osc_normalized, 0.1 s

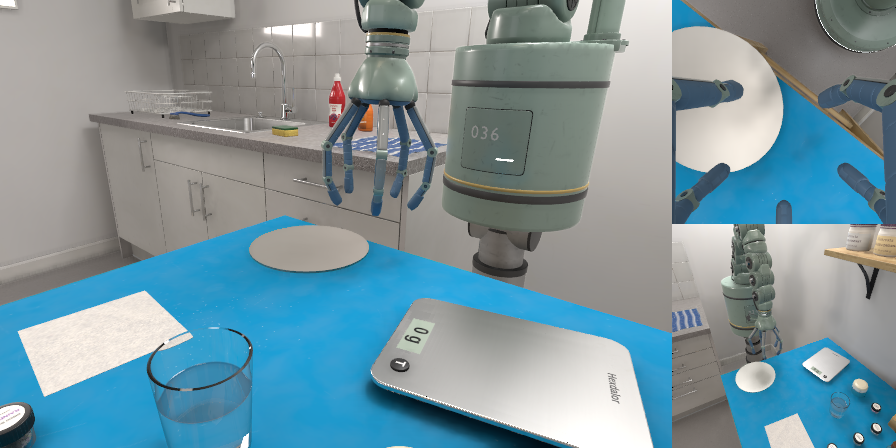R 440 -55 91, 4 -3 -100, 28 96 -1, 107, tips 0 -65 192, 54 -18 191, 33 46 191, -33 46 191, -54 -18 191. Camera 945 303 265, -71 -61 -33, -65 76 0

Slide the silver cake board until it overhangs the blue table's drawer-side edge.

[0.018, -0.081, -0.075, -0.004, -0.015, -0.031, -0.31, 0.000, 0.000, 0.000, 0.000, 0.000, 0.000, 0.000, 0.000, 0.000, 0.000, 0.000, 0.000, 0.000, 0.000, 0.000]
